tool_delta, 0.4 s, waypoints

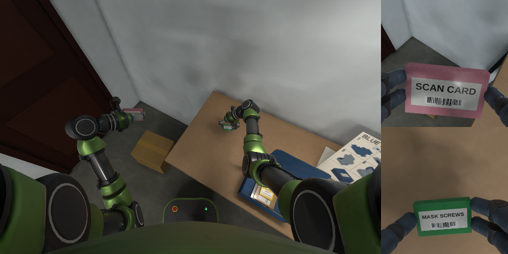R 247 885 509, 1 100 6, 100 -1 -7, 55, tips 0 -38 145, 12 35 146, -12 34 146. L -261 569 391, 0 71 70, 100 0 1, 80, tips 0 50 145, 12 -47 147, -12 -47 147. Base. Head 0 60. Camera 1770, 0 87 50, 100 0 0

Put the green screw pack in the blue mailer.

R457514341503539496485t500512499i500491499m500490499 L500500499500500500485t500486500i500512500m500511500 B500500500
